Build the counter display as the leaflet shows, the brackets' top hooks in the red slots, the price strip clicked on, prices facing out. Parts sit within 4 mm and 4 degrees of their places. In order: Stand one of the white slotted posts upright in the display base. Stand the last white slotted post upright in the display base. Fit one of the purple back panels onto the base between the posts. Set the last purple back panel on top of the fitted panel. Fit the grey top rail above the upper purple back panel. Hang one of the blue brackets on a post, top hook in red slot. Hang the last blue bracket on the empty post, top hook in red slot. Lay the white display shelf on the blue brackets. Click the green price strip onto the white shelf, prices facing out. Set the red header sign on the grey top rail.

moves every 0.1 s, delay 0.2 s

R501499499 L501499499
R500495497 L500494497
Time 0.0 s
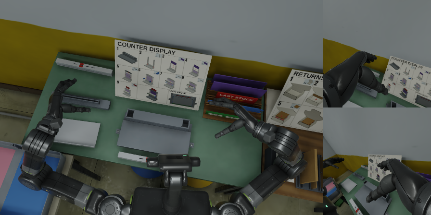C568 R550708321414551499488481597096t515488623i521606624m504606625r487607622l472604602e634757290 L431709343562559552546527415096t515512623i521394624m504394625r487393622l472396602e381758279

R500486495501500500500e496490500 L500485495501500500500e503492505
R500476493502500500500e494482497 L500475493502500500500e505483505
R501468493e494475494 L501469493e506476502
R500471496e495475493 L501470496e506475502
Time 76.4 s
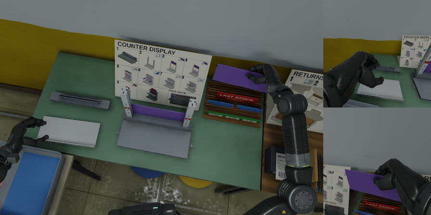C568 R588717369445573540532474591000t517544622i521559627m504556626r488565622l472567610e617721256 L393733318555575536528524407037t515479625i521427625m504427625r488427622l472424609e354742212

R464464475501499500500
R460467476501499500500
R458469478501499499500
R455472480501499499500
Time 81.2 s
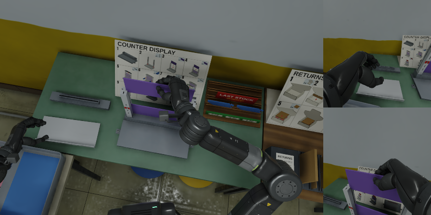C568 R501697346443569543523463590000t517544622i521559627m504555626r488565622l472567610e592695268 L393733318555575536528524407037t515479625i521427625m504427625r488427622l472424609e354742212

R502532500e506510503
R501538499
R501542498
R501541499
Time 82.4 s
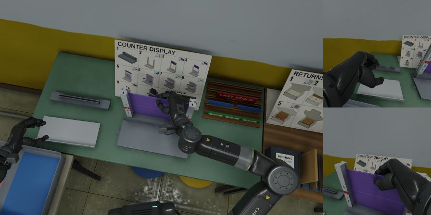C568 R502727346443569543523463590000t517544622i521559627m504555626r488565622l472567610e597707272 L393733318555575536528524407037t515479625i521427625m504427625r488427622l472424609e354742212

Rt500499500i500499500m500499500
Ri500501500m500501500r500501500l500501500
Rt500499500i500502500m500502500r500502500l500502500
Rt500499500i500502500m500503500r500503500l500503500
Rt500497500i500503500m500503500r500504500l500504500
Rt499490501i500506499m500507499r500505500l500505500
Rt498489502i500504499m500505499r500502500l500502500
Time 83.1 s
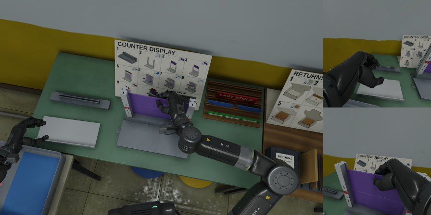C568 R502727346443570543523463590003t517542622i521561627m503558626r488567622l472569610e597707272 L393733318555575536528524407037t515479625i521427625m504427625r488427622l472424609e354742212

Ri500501499r500499500l500499500
R501496499r500497500l500496500 L502499501t500504500i500497500m500497500r500497500l500497500
R501488499r500496500l500496500 L504500510499502501500t500509500i500491500m500491500r500491500l501493500
R501479499r500496500l500496500 L505504519498504502500t500510500i500490500m500491500r500490500l500491500
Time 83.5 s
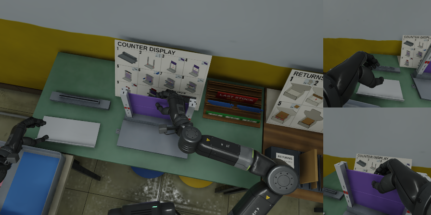C568 R502727346443570543523463590018t516531624i521565626m503564625r488569622l472571610e597707272 L393733318555575536528524407037t515479625i521427625m504427625r488426622l472424609e354742212

R501472499 L507511527497506503500m500494500l500493500
R502470495 L508520532497506504500
R505471482499500500500e501484487 L509527537497507505500
R510476469 L509531539497508505500
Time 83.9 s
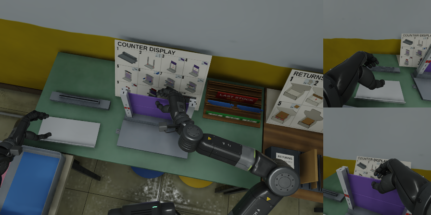C568 R501719346443570543523463590019t515530624i521565626m503564625r488565622l472567610e596703270 L395736327555578530521522405057t515489625i521417626m504417625r488416622l472414609e354738222

R520479460498501500500 L510533541496508505500
R530485459 L510533541496508505500
R537487461498500500500 L511534542496508505500e514493545
R541489464497499500500e533520472 L510533542497508505500
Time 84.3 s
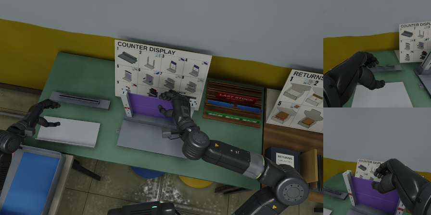C568 R507709333443570542524465591019t515530624i521565626m503564625r488565622l472567610e603700260 L398750343552583519508517402058t515490625i521416626m504417625r488416622l472414609e358734238

R544490466i500499500e531527475 L509531542497508505500
R546490468498500499500e529528474 L509529539497508504500
R548493470497500499500e526529472 L508528535497507504500
R547494472497500500500e523530472 L507520529498505504500
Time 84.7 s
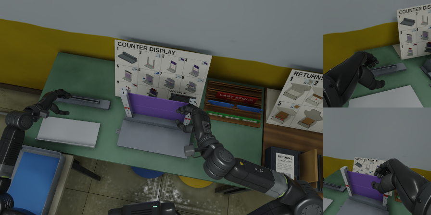C568 R523705319443571540524467591019t515530624i521564626m503564625r488565622l472567610e616710249 L402764360548587508495512401058t515490625i521416626m504417625r488416622l472414609e367733258

R549495472497500500500 L505514522499503503500
R549496473 L504509515499502502500
R550496473498500500500 L501504507500501501500
R549499475498500500500
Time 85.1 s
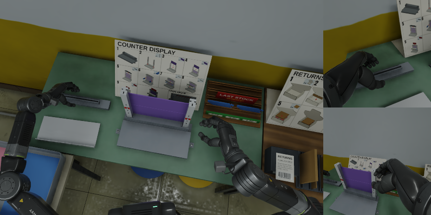C568 R543703307443573538524471593019t515530624i521564626m503564625r488565622l472567610e625722236 L404773371545589502487508401058t515490625i521416626m504417625r488416622l472414609e375735270

R549501476497500499500
R546505478
R538509482498500500500
R530513486498500500500
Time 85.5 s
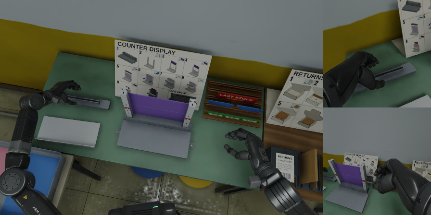C568 R561703298443574536524473593019t515530624i521564626m503564625r488565622l472567610e628731226 L405774372544590501487508401058t515490625i521416626m504417625r488416622l472414609e376736270

R521514491
R512512494 L500499499
R505506497
hold
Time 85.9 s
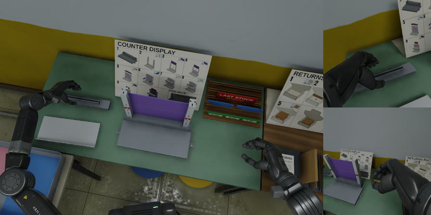C568 R575709292443575535524475594019t515530624i521564626m503564625r488565622l472567610e630742215 L405774373544590501487508401058t515490625i521416626m504417625r488416622l472414609e376736270

R499499499
hold
hold
hold
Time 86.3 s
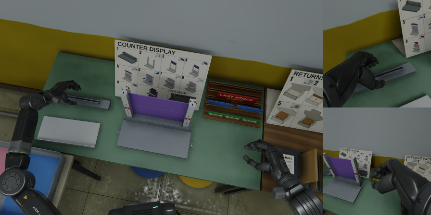C568 R575710291443575534524475594019t515530624i521564626m503564625r488565622l472567610e630742214 L405774373544590501487508401058t515490625i521416626m504417625r488416622l472414609e376736270

R499499499 L499498499
R498499499
hold
hold
hold
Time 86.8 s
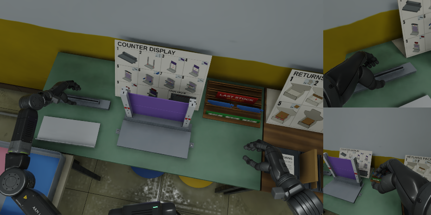C568 R575710291443575534524475594019t515530624i521564626m503564625r488565622l472567610e630742214 L404774372544590501487508401058t515490625i521416626m504417625r488416622l472414609e376736270

L500506500
L500513500500501500500
L500519500
L500520500
L500521499
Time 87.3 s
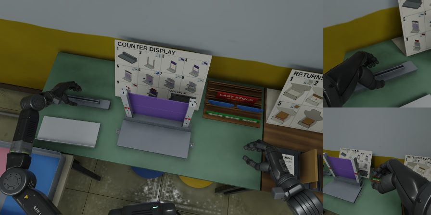C568 R575710292443575534524475594019t515530624i521564626m503564625r488565622l472567610e630742214 L404778373544590501486508401058t515490625i521416626m504417625r488416622l472414609e376738271

L499520499
L499516498
L500512499
L500506499
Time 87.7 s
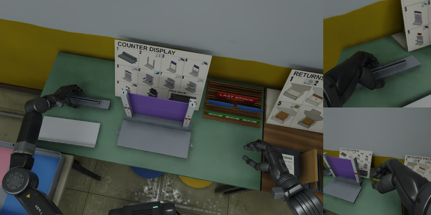C568 R575710292443575534524475594019t515530624i521564626m503564625r488565622l472567610e630742214 L404787373544590501486508401058t515490625i521416626m504417625r488416622l472414609e376743271

hold
hold
Lt500484500i500512500m500510500
Lt500483500
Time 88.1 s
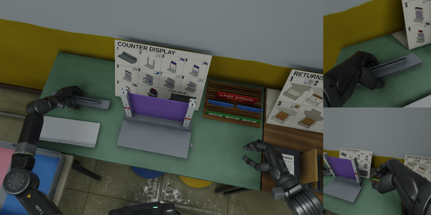C568 R575710291443575534524475594019t515530624i521564626m503564625r488565622l472567610e630742214 L404788373544590501486508401058t515490625i521416626m504417625r488416622l472414609e376743271

hold
Lt501489499i500507500m500505500
Lt501483497i500509499m500507499
Lt502477495m501510498
Lt502475494m501512496
Lt502474494m501513495
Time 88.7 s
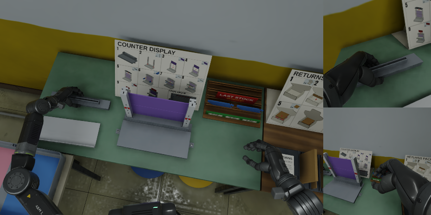C568 R575710291443575534524475594019t515530624i521564626m503564625r488565622l472567610e630742214 L404788373544590501486508401038t515478626i521425626m504425626r488416622l472414609e376743271

Lt501473493m500515494
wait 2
L500494499
L500487499
L501480499t501493499m500503500
L500477499t501488497m501505500
L500473499t502482495m501507499
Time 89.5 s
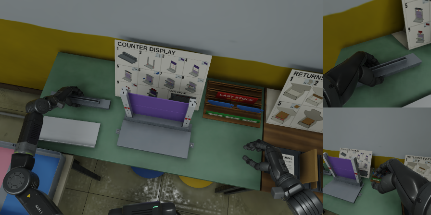C568 R575710292443575534524475594019t515530624i521564626m503564625r488565622l472567610e630742214 L404786373544590501486508401038t515478626i521425626m504425625r488416622l472414609e376742271

L500472499t502479494m501510498e502486502
L500475499t502476493m500512496
L500481499t502473493m500514495
R500499499 L500489499
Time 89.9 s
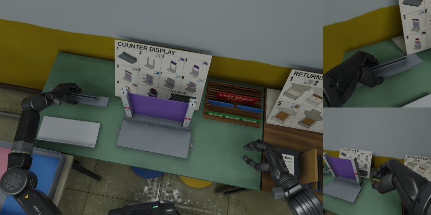C568 R575710291443575534524475594019t515530624i521564626m503564625r488565622l472567610e630742214 L404776373544590501486508401039t515478625i521425626m505425626r488416622l472414609e376737271

hold
hold
hold
hold
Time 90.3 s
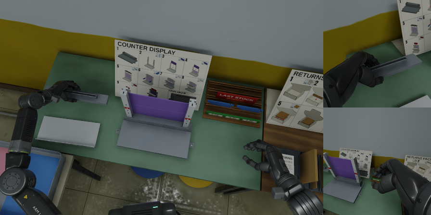C568 R575710292443575534524475594019t515530624i521564626m503564625r488565622l472567610e630742214 L404773373544590501486508401038t515478625i521424626m504425626r488416622l472414609e377736271

L499492491
L498485483
L498476474
L501470469
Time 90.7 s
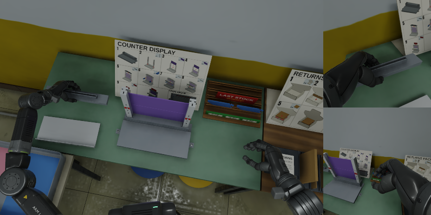C568 R575710292443575534524475594019t515530624i521564626m503564625r488565622l472567610e630742214 L404772372544590501486508401038t515478625i521424626m504425626r488416622l472414609e376736270

L506464464
L511461462e484485472
L518459462e487485473
L523458465500501499500e491486479
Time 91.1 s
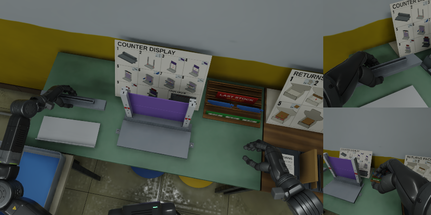C568 R575710291443575534524475594019t515530624i521564626m503564625r488565622l472567610e630742214 L405759358544590501486508401038t515478625i521424626m504425626r488416622l472414609e366730256

L529459469
L533461472
L538462475
L541463478
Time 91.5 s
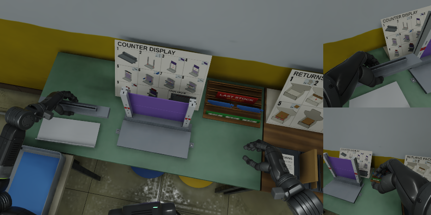C568 R575710291443575534524475594019t515530624i521564626m503564625r488565622l472567610e630742214 L414745346545589502486509401038t515478625i521424626m504425626r488416622l472414609e363726250

L544465481
L544467484e512477509
L547468487500501499500
L549470489
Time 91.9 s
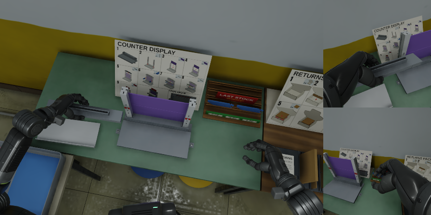C568 R575710292443575534524475594019t515530624i521564626m503564625r488565622l472567610e630742214 L433728336545589501486509401038t515478625i521424626m504425626r488416622l472414609e367717252

L550472492
L550473494e526473518
L552475497e530472519
L552477500e534472519
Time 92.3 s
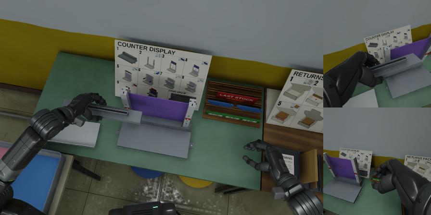C568 R575710292443575534524475594019t515530624i521564626m503564625r488565622l472567610e630742214 L453717332545589500485508401038t515478625i521424626m504425626r488416622l472414609e376707259

L553480503500501499500e537476520
L552482506
L552486511
L550490515
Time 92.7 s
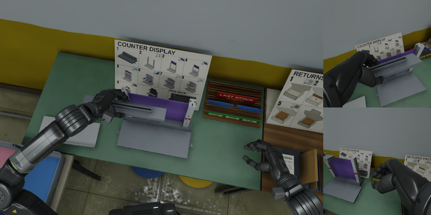C568 R575710291443575534524475594019t515530624i521564626m503564625r488565622l472567610e630742214 L475708332546589500484508402038t515478625i521424626m504425626r488416622l472414609e391697267

L542497519e540492519
L532502521e534497516
L520506520e525501513
L510507516
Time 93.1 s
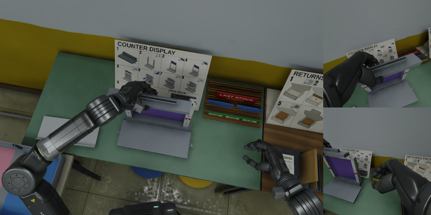C568 R575710292443575534524475594019t515530624i521564626m503564625r488565622l472567610e630742214 L495706340545589500484508402038t515477625i521424626m504425626r488416622l472414609e408693275

L503503509
hold
hold
L499498498501500500500
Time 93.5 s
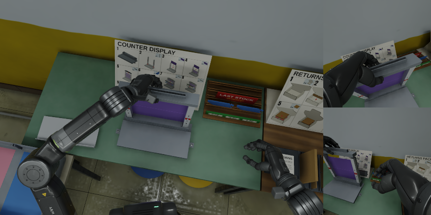C568 R575710292443575534524475594019t515530624i521564626m503564625r488565622l472567610e630742214 L500709346546589500484508402038t515477625i521424626m504425626r488416622l472414609e412694277

hold
hold
L498503499
L498508498501501500500
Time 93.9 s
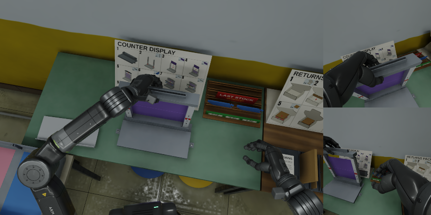C568 R575710291443575534524475594019t515530624i521564626m503564625r488565622l472567610e630742214 L500709345546589500484509402038t515477625i521424626m504425626r488416622l472414609e412694277

L498510498
L498508499
L499507499
L499508499
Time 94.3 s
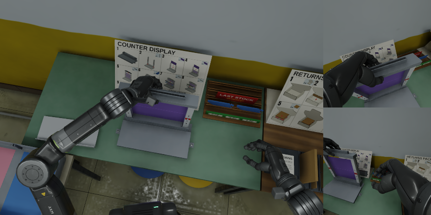C568 R575710292443575534524475594019t515530624i521564626m503564625r488565622l472567610e630742214 L499712345546589501483509402038t515477625i521424626m504425626r488416622l472414609e410696278

L499508498
L498507499
L499503499
hold
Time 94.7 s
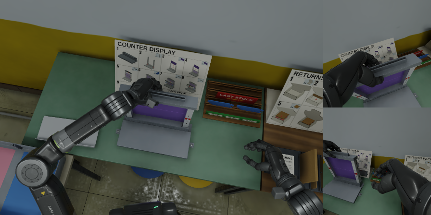C568 R575710292443575534524475594019t515530624i521564626m503564625r488565622l472567610e630742214 L499716345546589501483509402038t515477625i521424626m504425626r488416622l472414609e409697278

L499500499
hold
Lt502480495i500507499m500502499
Lt501493499i500502500m500501500
Lt500501500i499500500m500501500r500499500
Lt500502500i499500500m500501500r500498500l500498500
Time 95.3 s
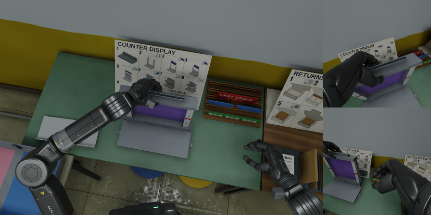C568 R575710291443575534524475594019t515530624i521564626m503564625r488565622l472567610e630742214 L499717345546589501483509402039t516477625i522423626m504423626r488416622l472414609e409697278

Lt499502500i500499500m500499500r500497500l501500500
Lt500502500i501498500m500498500r500497500l501499500
Lt500507500i501495500m500495500r500495500l500496499
Lt500512499i500492499m500491499r500490500l499491497
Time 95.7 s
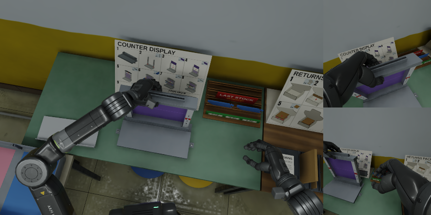C568 R575710292443575534524475594019t515530624i521564626m503564625r488565622l472567610e630742214 L499717345546589501483509402043t515480625i521422626m504422626r488413622l473413610e409697278

Lt500509499i499495499m500494499r500493500l499492497
Lm500498499r500498500l500496499
Lm500501500r500502500l500501500
Li500501500r500504500l500503501
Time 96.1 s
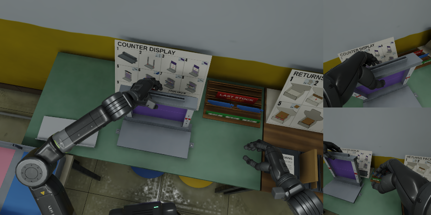C568 R575710292443575534524475594019t515530624i521564626m503564625r488565622l472567610e630742214 L499717345546589501483509402060t515490624i521415626m504415625r488405622l472405607e409697278

Lr500504500l500502501
Lr500504500l500501500
Lr500504500l500501500
Lr500505500l500502501
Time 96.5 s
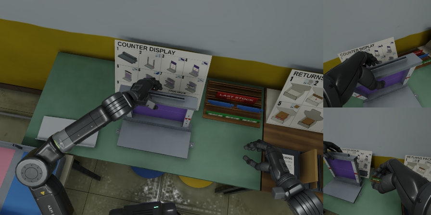C568 R575710292443575534524475594019t515530624i521564626m503564625r488565622l472567610e630742214 L499717345546589501483509402061t515491624i521416625m504415625r488409622l473409609e409697278

Ll500503501
R501499502499500498500t500501500i500497499m501499500r500498500l501498500 L499494499
R504500508499500495500t500509498i500493498m501497499 L499484499l499500500
R507505516498501491500t500501500i500498500m500499500 L499474499l500500499
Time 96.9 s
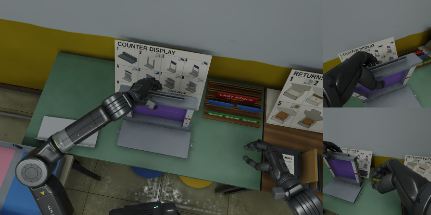C568 R575710292443575534524475594018t515530624i521564626m504564625r488565622l472566610e630741215 L499717345546589501483509402061t515491624i521416625m504415625r488414622l473412609e409697278

R510511522498502487500t501508498i500496499m500497499 L499468498e511489496
R512518528497502484500t500496501i500503500m500500501 L493465497500500499500l500501500e507488494
R514523531497502482500i500503500m500501500 L483463495501500498500e498490491
R514526533497502480500i500504501 L469470491501500497500e482496489
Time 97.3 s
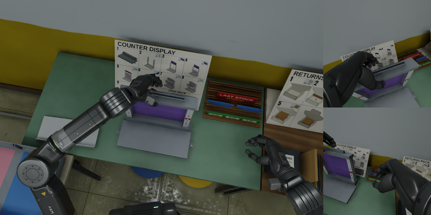C568 R579713298453582533522475594010t516535623i521559625m504562625r488563622l473565610e630739218 L499708345546589501483509402061t515491624i521416625m504415625r488415622l473413609e411694278

R513528533497502480500 L455483488502500496500e465505487
R513528534497502480500 L445495485502500496500e453512483
R513529533497502480500 L443505485502500496500e450518480
R513529534497502479500 L444510485502500496500e452522479
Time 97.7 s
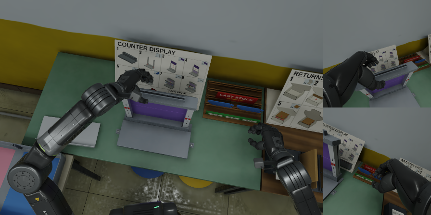C568 R586724311477593529517474595016t515532624i521562625m504563625r488563622l473565610e629735224 L488697343549587502484512402061t515491624i521416625m504415625r488415622l472413609e404693273

R513530533497502479500 L446514485501500497500e455525477
R513531534497502480500 L445516485501501497500e457528475
R512530534498502480500 L446517485501501496500e462529475
R511531534498502480500 L447519485502500496500e464531472
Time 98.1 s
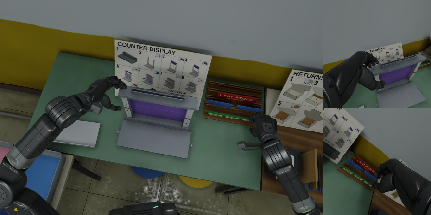C568 R594739327509597523512476596016t515531624i521562625m504563625r488563622l473565610e627732235 L463701336554584505485516402061t515491624i521416625m504415625r488415622l472413609e379704261

R510531535497502480500 L448521486502500497500e468531470
R511530535497502480500 L448522486502500497500
R511530535497502480500 L449525486501500496500
R509528534498502481500 L450527486501501496500
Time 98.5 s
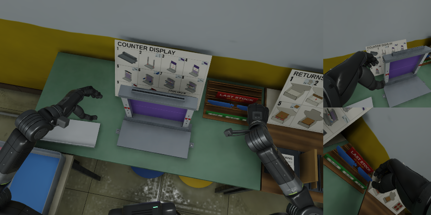C568 R599750340533592519508477597016t515531624i521562625m504563625r488563622l473565610e624731243 L444708332558581507485519403061t515491624i521416625m504415625r488415622l472413609e368714252

R506524530499501484500 L453528486501501497500
R505519524499501487500 L458529488502500497500
R504514518499501490500 L465528490502500497500
R502507511500501494500 L475525492501500498500
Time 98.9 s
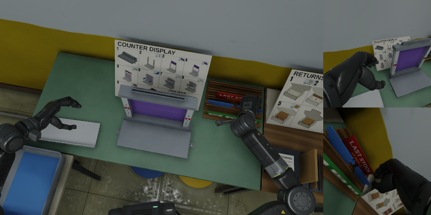C568 R604762354556581514505480598016t515531624i521562625m504563625r488563622l473565610e619731256 L423720327562578508486522403061t515491624i521416625m504415625r488415622l472413609e359728238

R501503505500500497500 L484521495500500499500
L492514497500500499500
hold
hold
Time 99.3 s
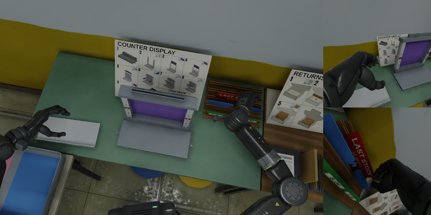C568 R605766359565575512503481598016t515531624i521562625m504563625r488563622l473565610e615732262 L411731324565575510487524404061t515491624i521416625m504415625r488415622l472413609e355735227

L501499499
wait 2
R500507499
R500516499e499502502
R501523499
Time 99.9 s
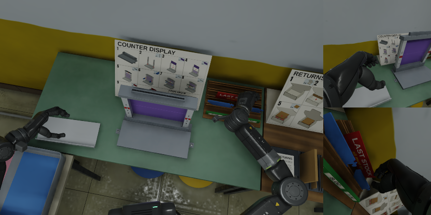C568 R605766359565575512503481598016t515531624i521562625m504563625r488563622l473565610e615733262 L411732323565575510487524404061t515491624i521416625m504415625r488415622l472413609e355736227

R500522500
R500520499
R500516499
R501508499
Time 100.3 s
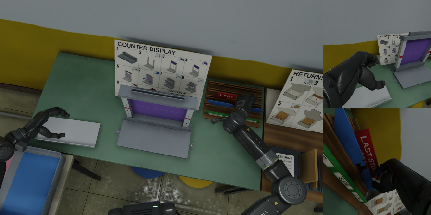C568 R605776359565575512503481598016t515531624i521562625m504563625r488563622l473565610e615735262 L411732323565575510487524404061t515491624i521416625m504415625r488415622l472413609e355736227

hold
hold
hold
Rt500512499i500489499m500492500
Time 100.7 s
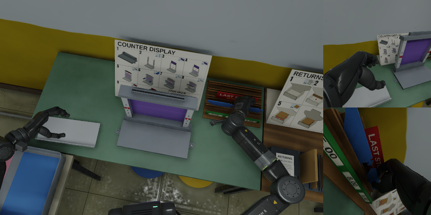C568 R605779359565575512503481598016t515531624i521562625m504563625r488563622l473565610e615736262 L411732323565575510487524404061t515491624i521416625m504415625r488415622l472413609e355736227

hold
hold
R500499499t501505499i499496499
Rt501508498i499494497m500498500
Rt502511497i499491496m500496500
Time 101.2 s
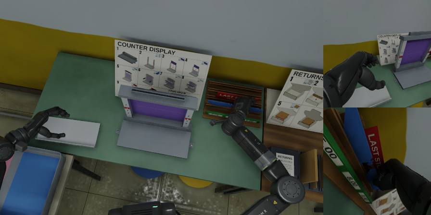C568 R605779359565575512503481598000t515540624i521555625m504556625r488563622l473565610e615736262 L411732323565575510487524404061t515491624i521416625m504415625r488415622l472413609e355736227

Rt502514496i499489495m500495500
Rt503516494i499488494m500495499
Rt503517492i499486493m500495497
hold
